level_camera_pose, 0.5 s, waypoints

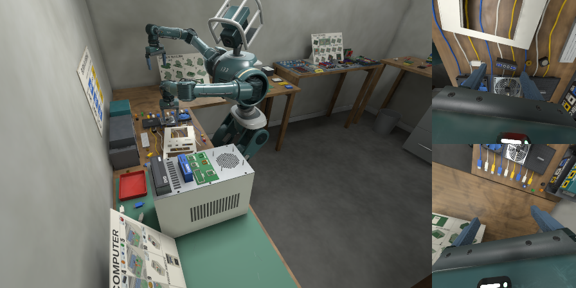R -374 438 1412, 0 100 1, -62 0 -79, 110. L -267 677 1151, 0 100 -1, -99 0 -15, 73. Base. Camera 759, 1 60 80, 100 -2 0
R407610603500600501438500421110 L433669538500600499401500485073 B500500500

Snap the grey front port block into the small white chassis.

R407609603 L431684538500600500401500485073
